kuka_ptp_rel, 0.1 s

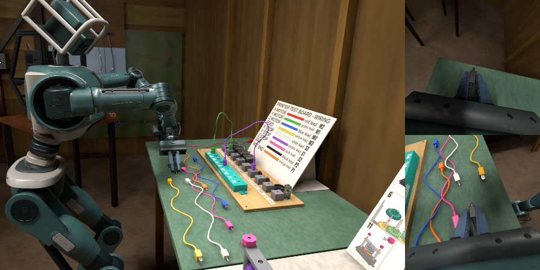R joints 93 -10 -125 74 96 -103 -10, 424 -65 16, 0 -72 -69, -100 0 0, 13. L joints 99 41 -131 104 68 -96 -23, 427 361 16, 0 71 -71, 100 0 0, 13. Torso joints 336. Base. Camera 209 -1224 467, 26 93 -25, 97 -26 3

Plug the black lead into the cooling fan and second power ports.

R: PTP_REL {A1 0.50, A2 0.21, A3 0.33, A4 0.50, A5 0.21, A6 -0.30, A7 0.10}
R: GRIP(0.0)
L: PTP_REL {A1 0.56, A2 0.35, A3 0.11, A4 0.58, A5 0.18, A6 -0.42, A7 -0.11}
L: GRIP(0.0)
